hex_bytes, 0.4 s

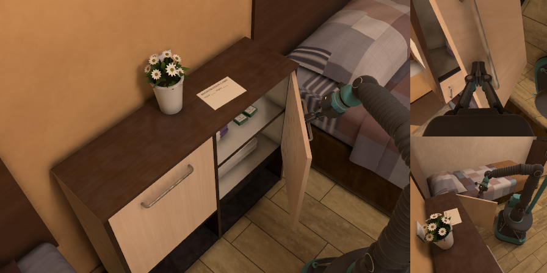R 300 1053 1004, -59 77 25, 71 64 -30, 0. Camera 1263, -4 75 66, 100 5 0

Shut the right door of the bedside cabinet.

702588A0D81E929966FFF
